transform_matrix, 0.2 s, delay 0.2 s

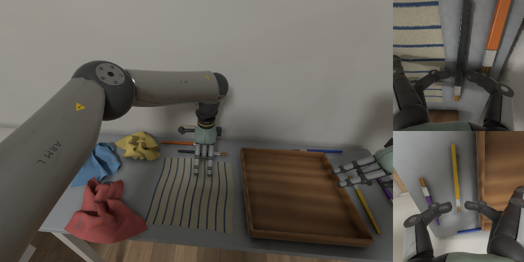R 492 -471 78, 0 0 -100, 9 100 0, 21, tips 0 -21 129, 23 102 130, 0 18 131, -23 102 130. L 642 18 3, 0 1 -100, 100 -2 0, 25, tips 0 22 129, 23 -103 129, 0 -21 131, -23 -103 129. Base. Camera 139 5 552, 75 7 -65, 9 -100 0
right matrix: -0.996 0.094 -0.005 0.492 0.094 0.996 0.005 -0.471 0.005 0.004 -1.000 0.078; gripper: 0.021; thumb: 0.000 -0.021 0.129; index: 0.023 0.102 0.130; middle: 0.000 0.018 0.131; ring: -0.023 0.102 0.130
left matrix: 0.017 1.000 0.003 0.642 1.000 -0.017 0.008 0.018 0.009 0.003 -1.000 0.003; gripper: 0.025; thumb: 0.000 0.022 0.129; index: 0.023 -0.103 0.129; middle: 0.000 -0.021 0.131; ring: -0.023 -0.103 0.129
base: 0.000 0.000 0.000

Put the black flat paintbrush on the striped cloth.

right matrix: -0.996 0.094 -0.005 0.492 0.094 0.996 0.005 -0.471 0.005 0.005 -1.000 0.078; gripper: 0.022; thumb: 0.000 -0.021 0.128; index: 0.023 0.103 0.129; middle: 0.000 0.019 0.131; ring: -0.023 0.103 0.129
left matrix: 0.017 1.000 0.002 0.641 1.000 -0.017 0.009 0.018 0.009 0.002 -1.000 0.002; gripper: 0.021; thumb: 0.000 0.018 0.129; middle: 0.000 -0.018 0.131
